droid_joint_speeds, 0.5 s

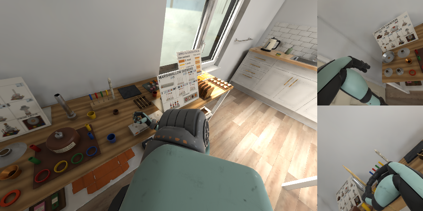R joints -24 -2 40 107 146 -61 1, 283 -415 133, 74 64 20, 63 -76 11, 0, tips 15 32 90, 17 43 91, 5 37 56. L joints 135 74 -82 112 135 -107 102, 414 146 519, 0 0 -100, -100 0 0, 81, tips 13 10 103, 18 -89 104, 3 -90 105. Torso joints 266. Base. Head -73 42. Camera 68 -80 618, 15 -71 -69, -95 -30 10

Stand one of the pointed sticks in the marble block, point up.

[-0.12, 0.23, -0.08, 0.11, -0.30, 0.29, 0.29, 1.00, 0.000, 0.000, 0.000, 0.000, 0.000, 0.000, 0.000, 0.000, 0.000, 0.00, 0.00, 0.00, 0.00, 0.00, 0.00, 0.00, 0.00, 0.000, 0.000, 0.000, 0.000, 0.000, 0.000, 0.000, 0.000, 0.000, 0.000, 0.000, 0.000, 0.000, 0.00, 0.00]
